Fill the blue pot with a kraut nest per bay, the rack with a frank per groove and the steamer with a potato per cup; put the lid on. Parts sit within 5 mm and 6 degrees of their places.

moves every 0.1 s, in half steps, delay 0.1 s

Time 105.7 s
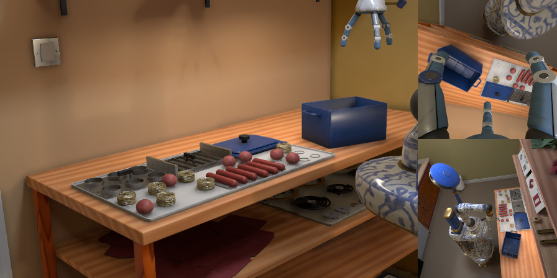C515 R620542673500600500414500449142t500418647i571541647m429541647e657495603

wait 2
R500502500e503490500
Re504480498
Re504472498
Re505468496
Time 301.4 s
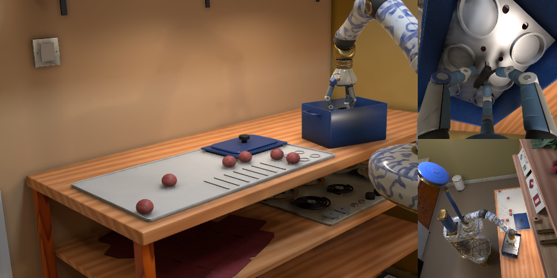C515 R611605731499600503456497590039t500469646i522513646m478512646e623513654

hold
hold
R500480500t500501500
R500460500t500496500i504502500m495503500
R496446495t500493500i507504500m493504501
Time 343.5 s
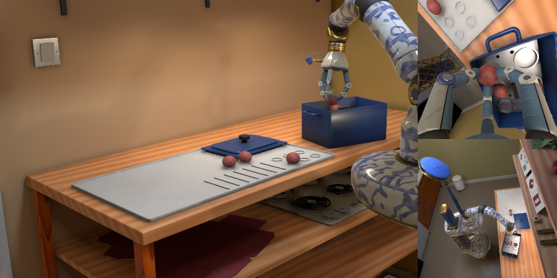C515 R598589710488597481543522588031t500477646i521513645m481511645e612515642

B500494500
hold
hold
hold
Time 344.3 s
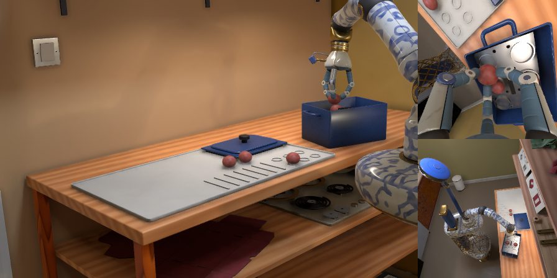C515 R601589713488597481543522588031t500477646i521513645m481511645e615515645

R500550490
R499556487
R500546490
R501530496t500515494i483487491m515488491
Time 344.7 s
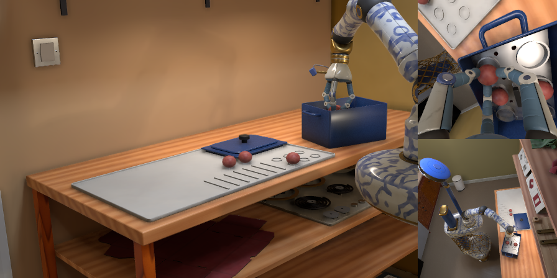C515 R601600711488597481543523588031t500477646i521513645m481511645e614515645

R498514499t500505498i494495497m505496497
Rt500499500i501500500m499500500
Rt500499500i501501500m499501500
Rt500498499i502501500m498501500
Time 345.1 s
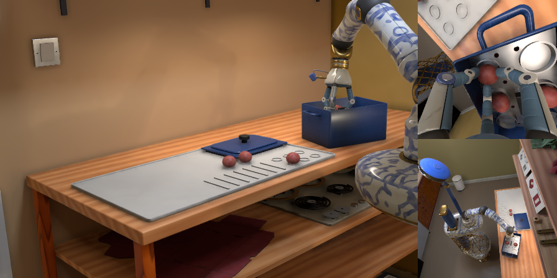C515 R601603711488597481543522588033t500476646i522513646m480511645e614516646

Rt500498500i502501500m498502500
Rt500497500i503502500m497502500
Rt500497500i502501500
Rt500497501i501500501m497502501
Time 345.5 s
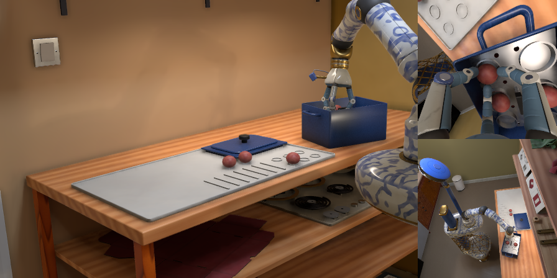C515 R601603711488597481543522588039t500473646i525515646m478513645e614516646

Ri501500501m497501501
Rt500498501m497501501
Rt500499500
Ri501500500
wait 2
R500482500
R500462503t500497500i502502500m497502500
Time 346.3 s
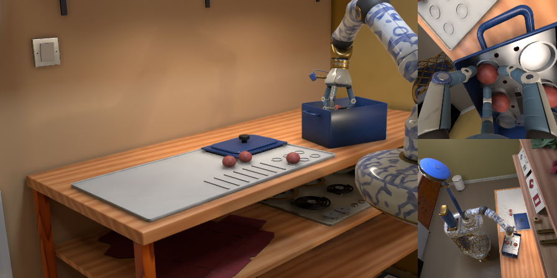C515 R601603711488597481543522588044t500470647i526515647m474515646e614516646

R505450511t500496500i503502500m496502500
R502450514
R487468491503500500500
R468486458507500497500
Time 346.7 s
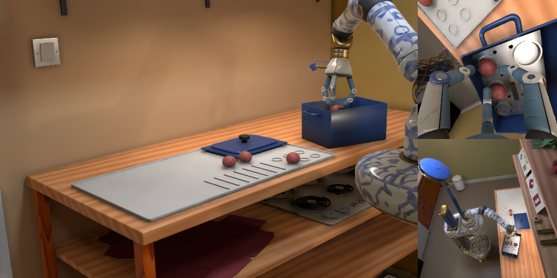C515 R601594712488597481543522588050t500467647i528517647m471516646e615515645

R452496432508500496500
R445500422508500496500
R443502418508500496500
R440504414510498497500
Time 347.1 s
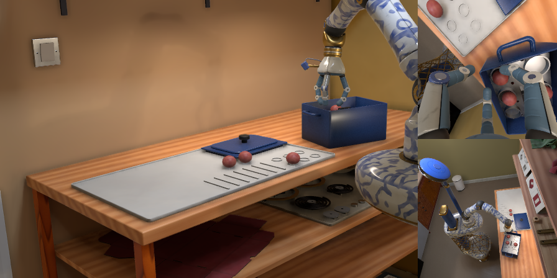C515 R592592700490599487543516589052t500466647i529517647m470517646e611504632

R440510414508498499500
R443516418507500497500
R443526421508500496500
R445534422508500496500
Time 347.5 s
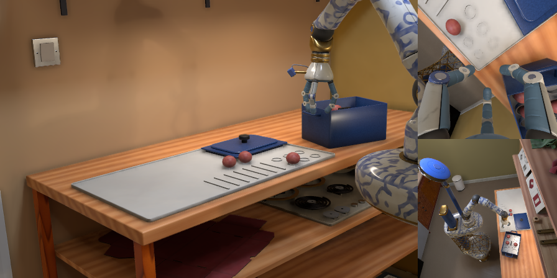C515 R579594681492600494543509590052t500466647i529517647m470517646e608495617

R446540423507500497500
R450546426507500497500
R452546430507500497500
R454544436507500497500
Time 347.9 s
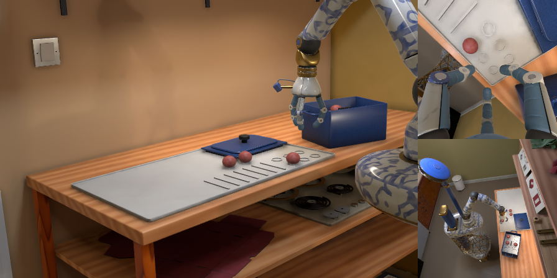C515 R567603665495600500543502590052t500466647i529517647m470517646e603493609

R466532454506498499500
R479522471
R491510484
hold
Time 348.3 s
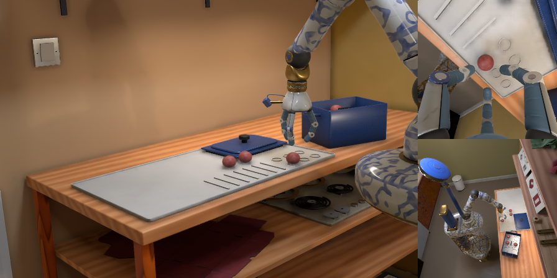C515 R560611655497600504542498591052t500466647i529517647m470517646e598494604

hold
hold
R499514502
R498530503
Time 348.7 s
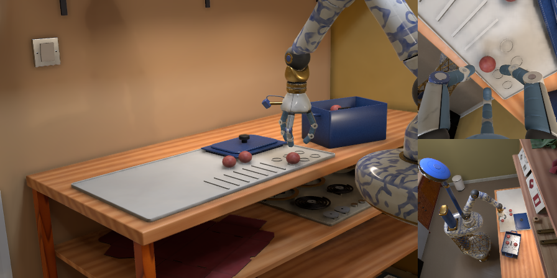C515 R559612653496600504542498591052t500466647i529517647m470517646e598494604

R498546503
R498552503t500503500i498499500m502499500
R499542502t500505500i496497500m504498500
R500528500t500505500
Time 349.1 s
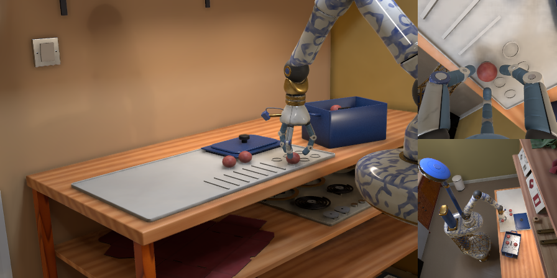C515 R558622654497600503542498591050t500467647i529517647m471517646e593498608

R501514498t500505500i496498500m504498500
Rt500505500i496498500m504498500
Rt500499500i499500500
Rt500499500m504498501
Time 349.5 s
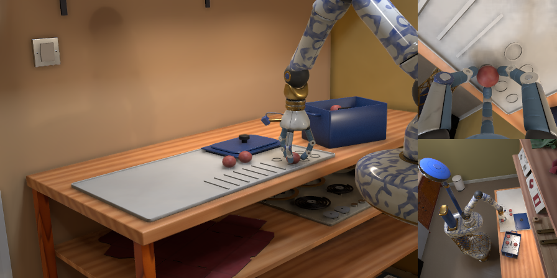C515 R558624654496600503542498591041t500472647i525515647m476514646e592500610

hold
Rt500502499i498499499m501500499
Rt500510497i488493495m510494495
Rt500518493i478487490m520488489
